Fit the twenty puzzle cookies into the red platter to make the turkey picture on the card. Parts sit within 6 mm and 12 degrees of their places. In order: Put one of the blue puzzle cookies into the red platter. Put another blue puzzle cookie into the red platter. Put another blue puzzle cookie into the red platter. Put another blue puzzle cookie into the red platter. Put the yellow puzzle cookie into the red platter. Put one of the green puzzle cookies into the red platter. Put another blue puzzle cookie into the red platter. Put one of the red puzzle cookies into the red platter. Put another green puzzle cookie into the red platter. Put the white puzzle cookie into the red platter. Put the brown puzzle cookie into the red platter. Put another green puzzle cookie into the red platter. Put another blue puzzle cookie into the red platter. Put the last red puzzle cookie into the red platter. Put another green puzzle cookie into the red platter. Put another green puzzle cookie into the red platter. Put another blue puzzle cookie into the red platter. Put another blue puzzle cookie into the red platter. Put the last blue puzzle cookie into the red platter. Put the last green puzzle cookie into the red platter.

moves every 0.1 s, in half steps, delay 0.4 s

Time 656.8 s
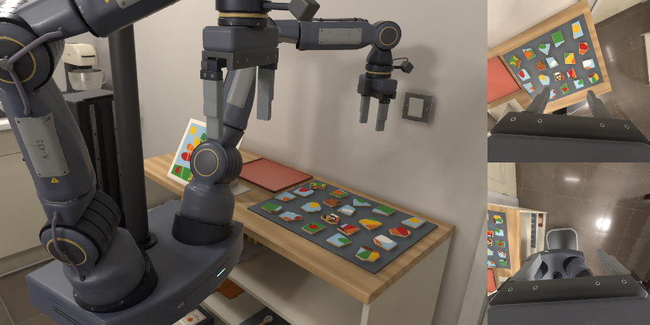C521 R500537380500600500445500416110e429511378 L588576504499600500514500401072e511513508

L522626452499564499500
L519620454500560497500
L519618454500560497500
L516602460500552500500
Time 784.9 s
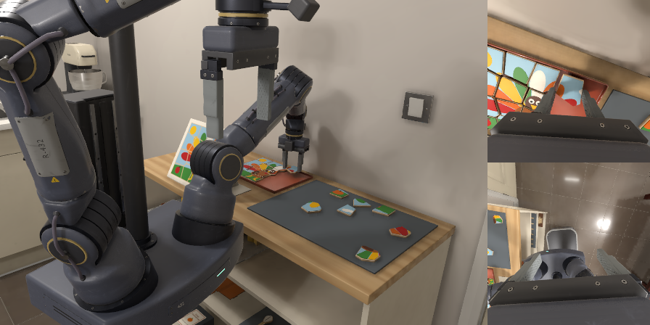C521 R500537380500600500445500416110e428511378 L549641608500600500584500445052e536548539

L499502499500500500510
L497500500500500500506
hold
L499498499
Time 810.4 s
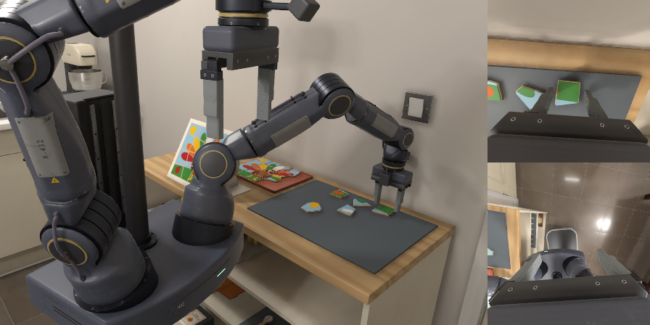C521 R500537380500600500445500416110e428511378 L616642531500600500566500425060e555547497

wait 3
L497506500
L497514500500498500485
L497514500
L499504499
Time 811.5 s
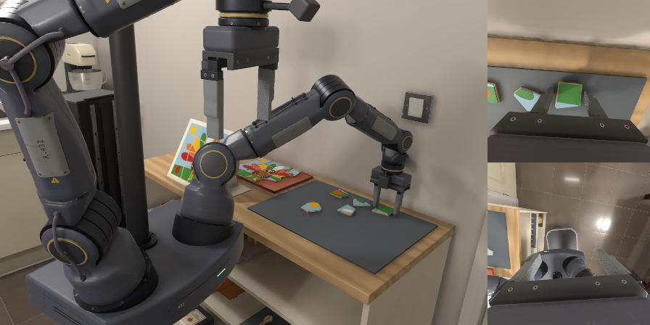C521 R500537380500600500445500416110e428511378 L616645531500600500566500425051e556548497

L497498500500500500495
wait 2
L497484500
L496472499
L489470503499492499500
L476476510500480500500
L462474519500466500500
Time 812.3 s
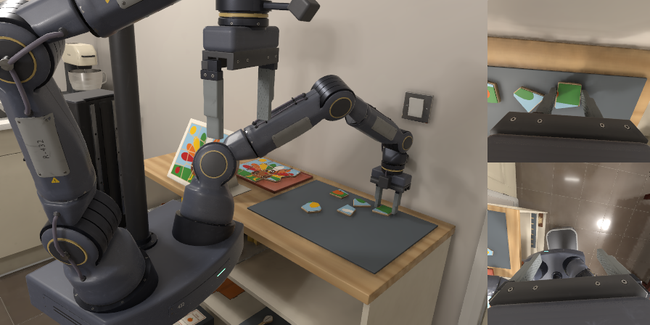C521 R500537380500600500445500416110e428511378 L616644531500600500566500425048e556548497

L451472525500456500500
L435476535500442500500e476466493
L426484539500432500500
L421490541500426500500
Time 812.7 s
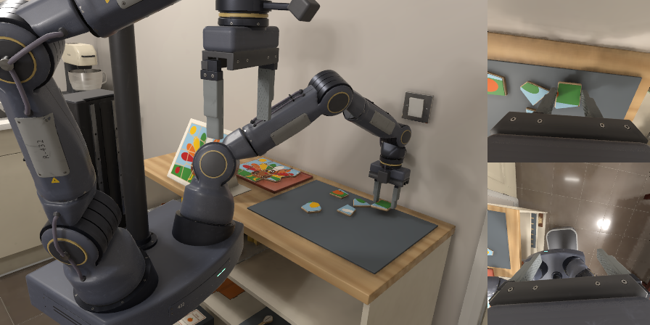C521 R500537380500600500445500416110e428511378 L614640532500600500571500430048e554545497

L420494542500424500500
L420498542500424500500
L419498544500426500500
L421498541500428500500
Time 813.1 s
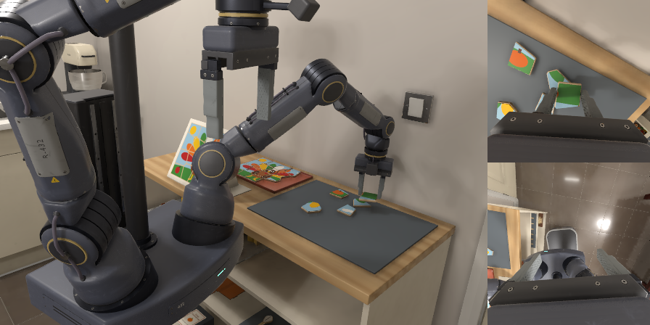C521 R500537380500600500445500416110e428511378 L602635539500600500593500462048e549538496

L420498542500426500500
L420498542500426503500
L420498542501426501500e499500504
L421498541500428500500e500502506
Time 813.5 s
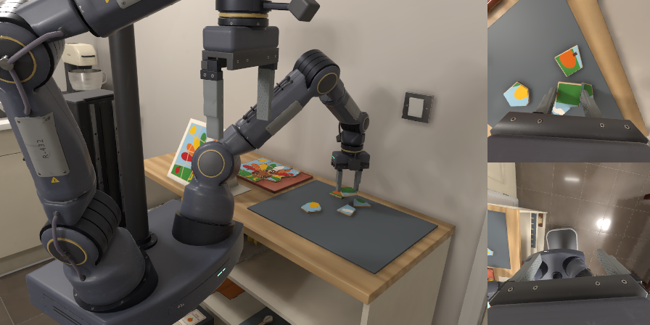C521 R500537380500600500445500416110e428511378 L585635548500600500599500516048e544533497

L419498541500426500500
L421498541500426500500
L421498541500426500500
L419498544500426500500
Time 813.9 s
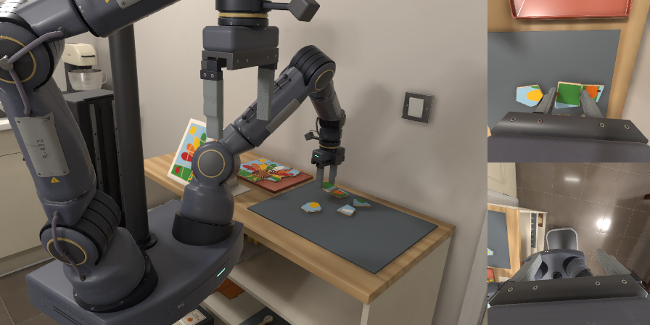C521 R500537380500600500445500416110e428511378 L569635557500600500577500564048e542531499

L419498544501426501500
L420498542501426501500
L420500542500426500500
L420506542500428500500
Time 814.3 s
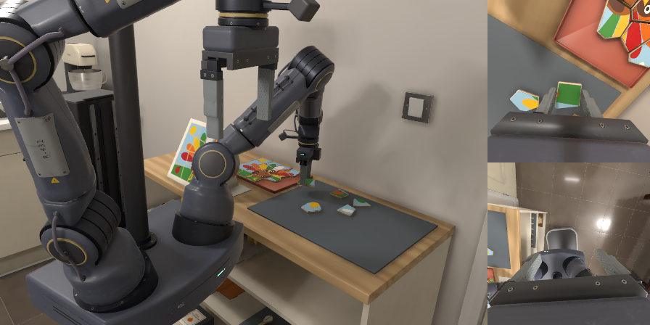C521 R500537380500600500445500416110e429511378 L553635565500600500532500595048e542532502

L421512541500428500500
L433520535500438500500
L445524528500450500500e513536541
L463520517501468501500e512530528
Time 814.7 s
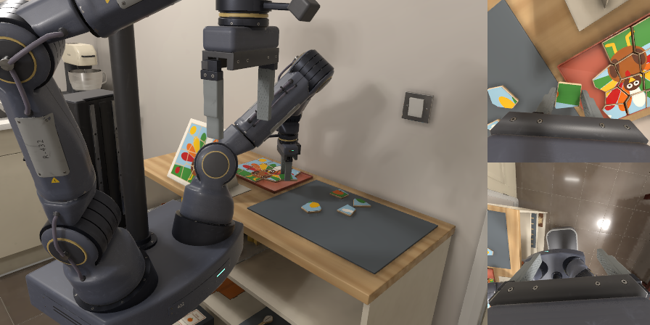C521 R500537380500600500445500416110e429511378 L537635574500600500479500598048e544535508

L476512510501480501500e506518517
L489506503e502508507
Le500502503
hold
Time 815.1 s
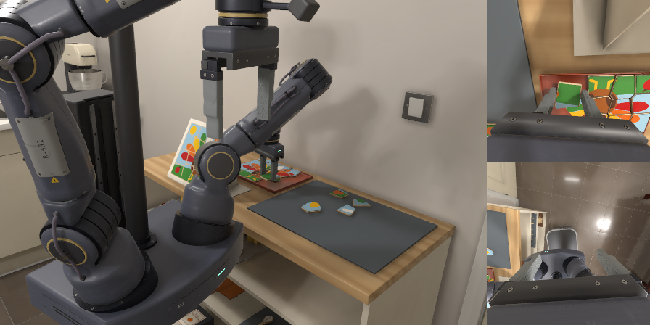C521 R500537380500600500445500416110e429511378 L523639582500600500438500579048e546541518

hold
hold
hold
hold
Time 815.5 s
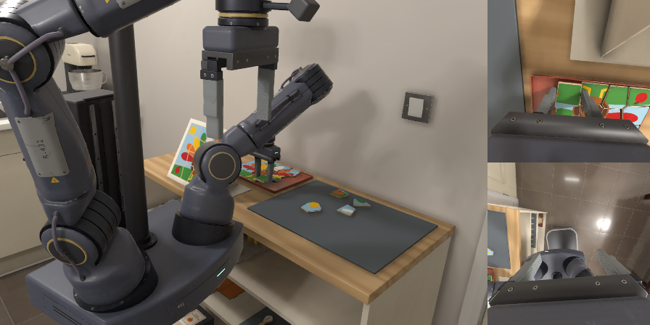C521 R500537380500600500445500416110e429511378 L521641583499600500432499573048e547544520

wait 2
L499502499500498497500
L499504499
L499508499
L499510499
L497508497
L497504497500500500510
L497500500500500500506
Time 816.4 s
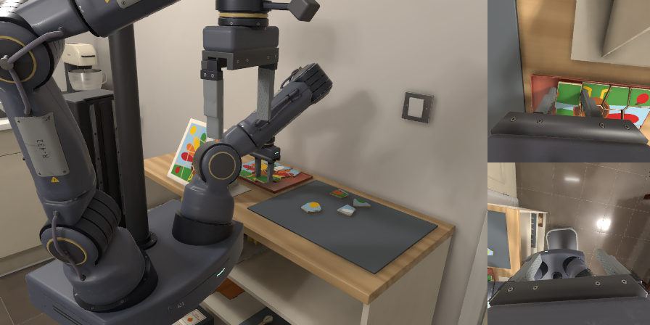C521 R500537380500600500445500416110e429511378 L521642583500600500431500572048e546544521

hold
hold
hold
hold
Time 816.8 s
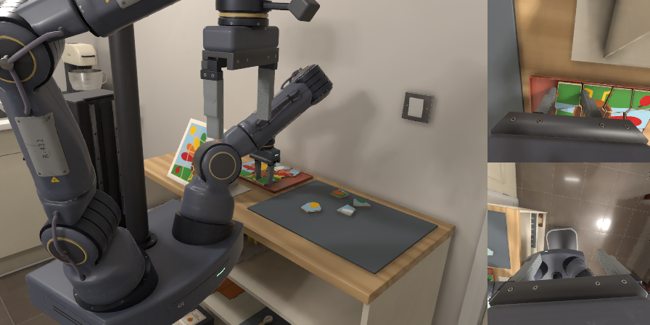C521 R500537380500600500445500416110e429511378 L521644583500600500431500573048e547545521

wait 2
L499488499
L500476497500502500509
L508474489500508500500
L521478479500516500500
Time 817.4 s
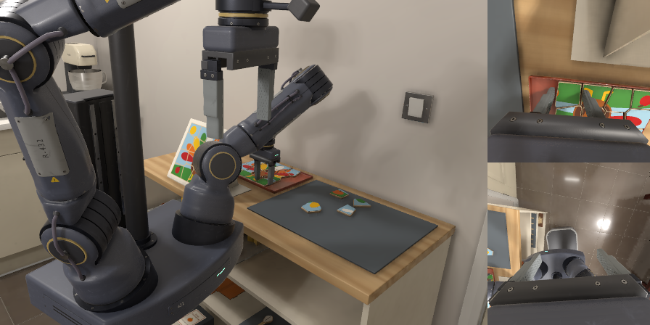C521 R500537380500600500445500416110e429511378 L521644583500600500431500573054e547545521

L539480466500530500500
L555478453500542500500e498470442
L571484438500554500500
L585490427500566500500
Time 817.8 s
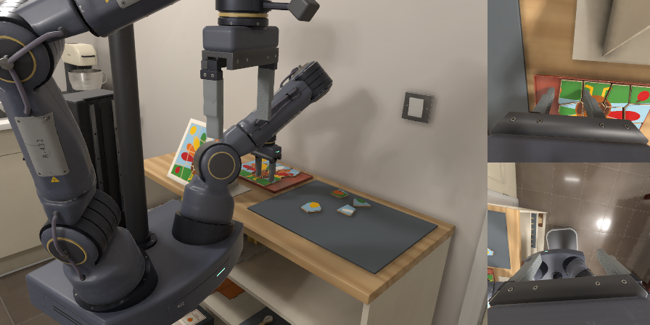C521 R500537380500600500445500416110e429511378 L523639581500600500435500576063e546541517

L591496421500570500500
L591498421500570500500
L592498420499570499500
L589498422499568499500
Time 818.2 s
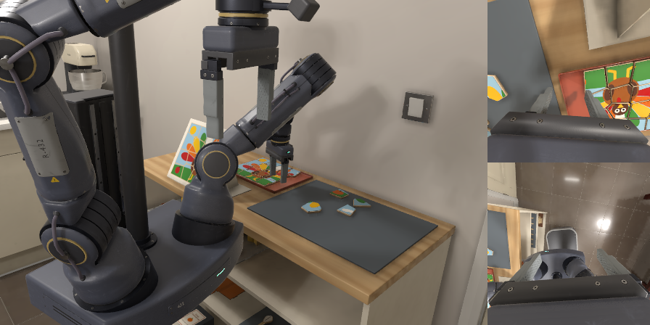C521 R500537380500600500445500416110e429511378 L535636571500600500462500592063e545536508

L589498422500568500500e497496452
L591500424500568500500e502502455
L592504422499570499500e504506462
L588508424499568499500
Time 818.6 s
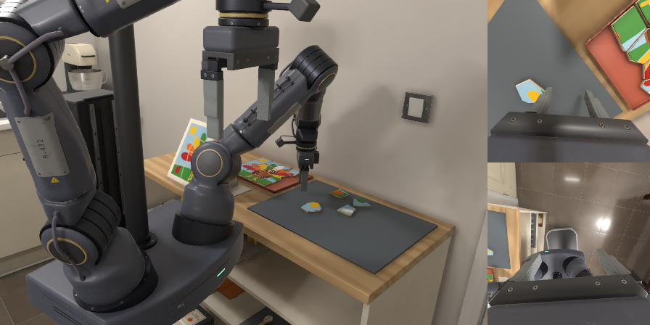C521 R500537380500600500445500416110e429511378 L555636554500600500512500599063e543531494

L574516435499556499500
L559524448500546500500
L536522468500530500500
L522516480499518499500
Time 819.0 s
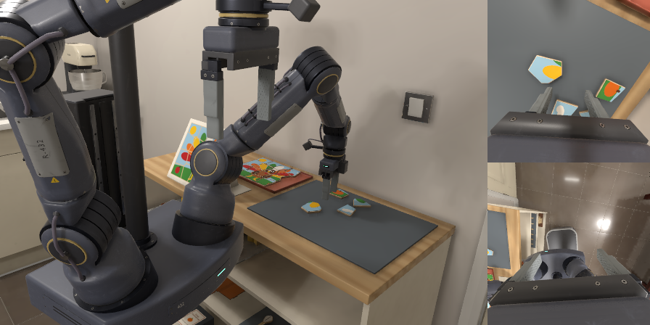C521 R500537380500600500445500416110e429511378 L574637538500600500558500581063e543531485

L508506491
hold
hold
L499508501
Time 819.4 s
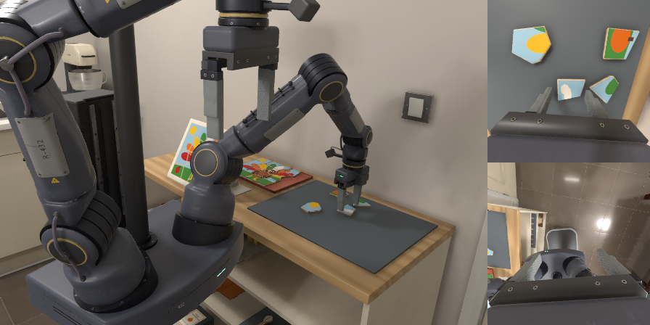C521 R500537380500600500445500416110e428511378 L585641529499600500580500560063e546534481

L497516503500500500485
L496514501
L497504500
L499498499501500499500
hold
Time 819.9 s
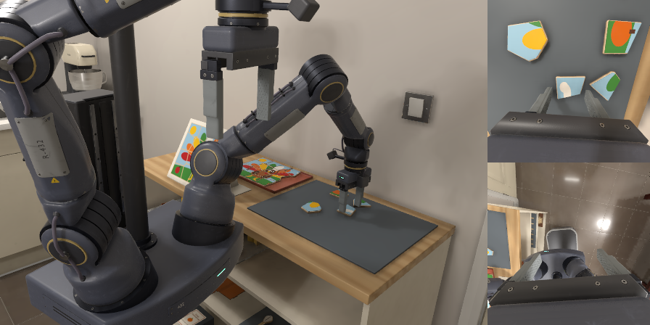C521 R500537380500600500445500416110e428511378 L586642528500600500580500559063e546535482

hold
L497498500500500500495
hold
hold
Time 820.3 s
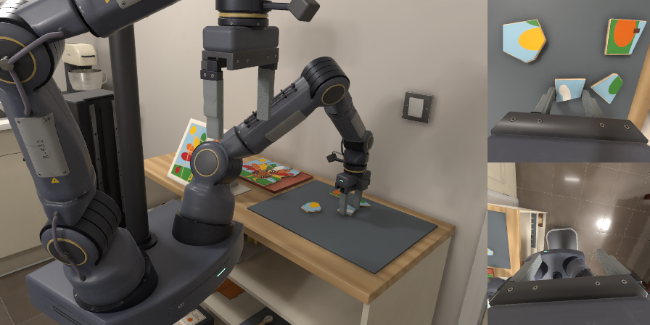C521 R500537380500600500445500416110e428511378 L586644528500600500581500559053e547536482

L497486500
L499474501500502500500
L496472507500510500500
L492478517500518500500
L488478527500532500500
L484476537500544500500
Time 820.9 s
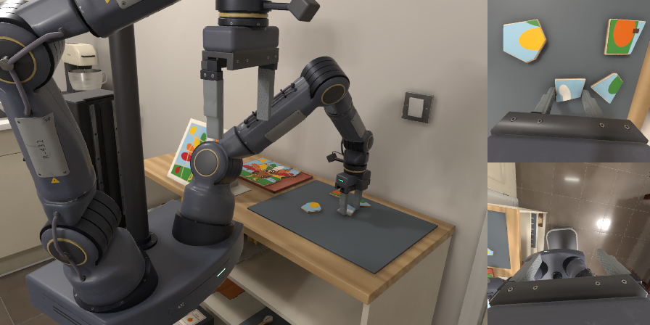C521 R500537380500600500445500416110e428511378 L586644528500600500581500559052e547536482

L479476547500558500500
L477480555500568500500
L477488558500572500500
L475494560500574500500
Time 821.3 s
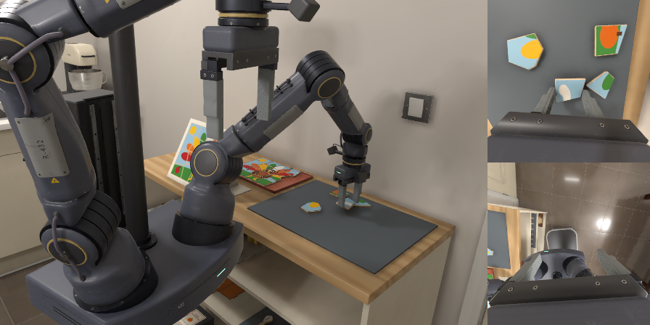C521 R500537380500600500445500416110e428511378 L585639531500600500588500548052e544532484

L474498561500576500500
L474498558500574500500
L474498558500574500500e494502544
L475498560500574500500e493504541
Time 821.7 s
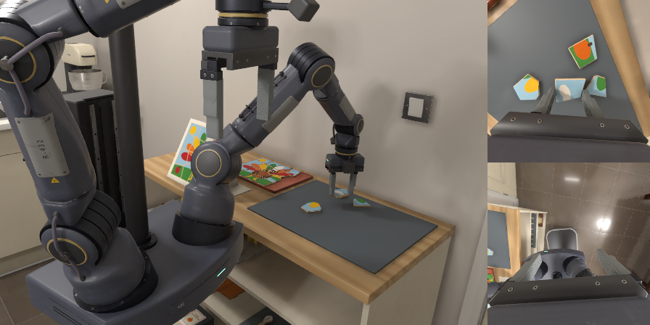C521 R500537380500600500445500416110e428511378 L581635542500600500600500504052e540529495

L475498560500574500500e492506543
L474498558501574499500e489506543
L475496560501574499500
L475498560500576500500
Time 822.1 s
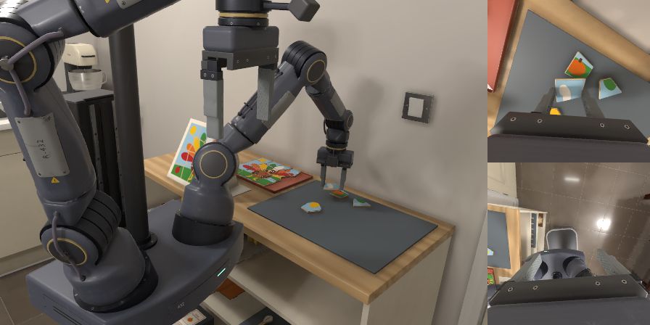C521 R500537380500600500445500416110e428510378 L575635556500600500584500446052e538529508

L475498560500576500500
L474498558500576500500
L474498558501574499500
L474498558500574500500
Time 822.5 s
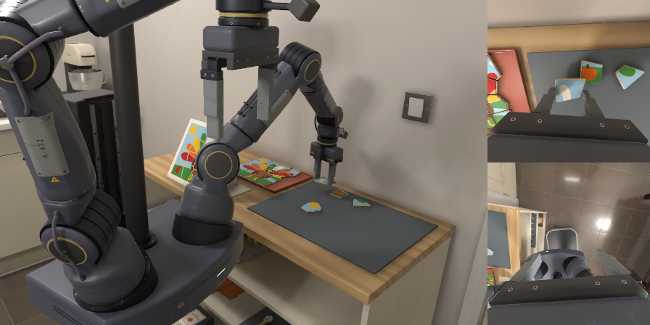C521 R500537380500600500445500416110e428511378 L571635567500600500551500414052e536530515

L474498558500572500500
L475500560501574499500
L474508558501576499500
L475516557500572500500
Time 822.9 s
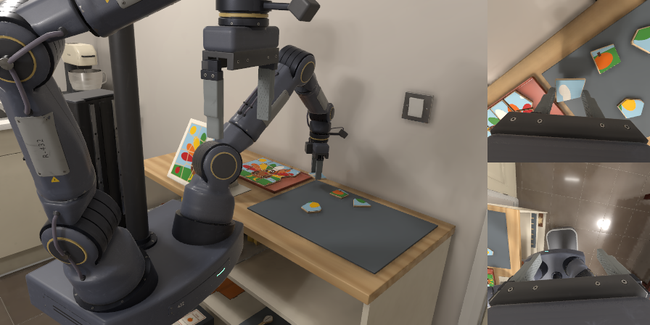C521 R500537380500600500445500416110e428511378 L566635580500600500499500400052e534532524

L479520550500562500500
L482522538501550499500
L488518524501534499500
L492510514500522500500
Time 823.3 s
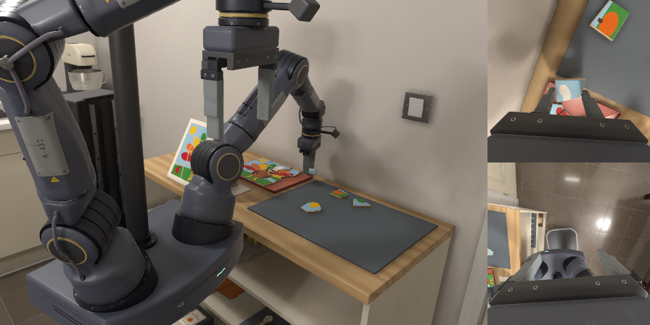C521 R500537380500600500445500416110e428511378 L562636592500600500449500414052e532536532

L496504507
hold
hold
hold
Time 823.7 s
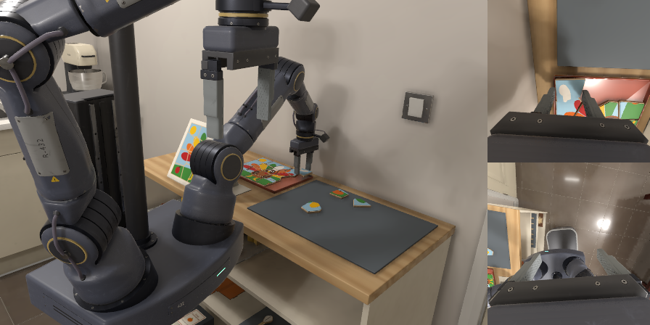C521 R500537380500600500445500416110e428511378 L558641601500600500422500438052e530541539

L497500500
L497504500
L497508500
L499508499
L499506499
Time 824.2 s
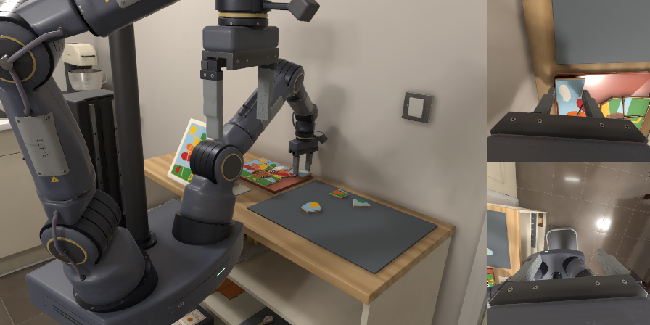C521 R500537380500600500445500416110e428511378 L558641602500600500419500441052e530542540

L497502500500500500510
L497500500500500500506
hold
hold
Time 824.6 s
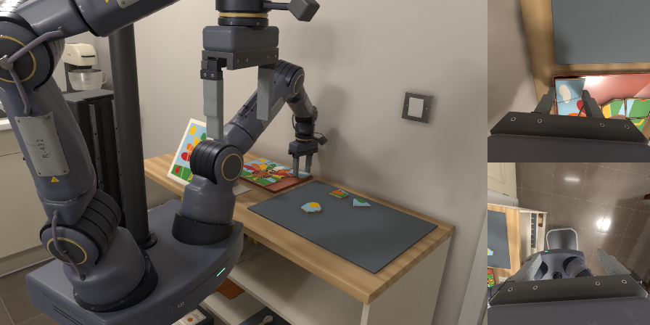C521 R500537380500600500445500416110e428511378 L558643602500600500419500441052e531543541

hold
hold
hold
hold
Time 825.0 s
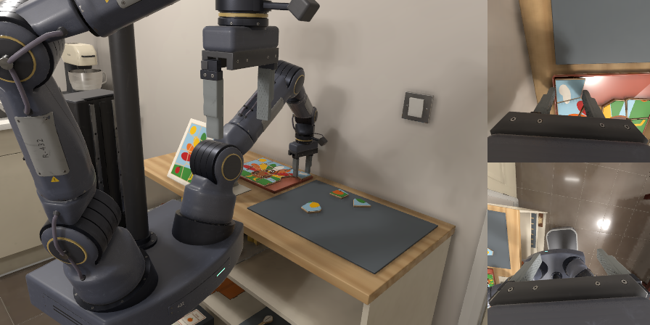C521 R500537380500600500445500416110e428511378 L558644602500600500419499441060e531544541

L499486499
L497476497501500499529
L497474486501498499500
L497480472500496500500
L498482451500492500500
L498480431500486500500
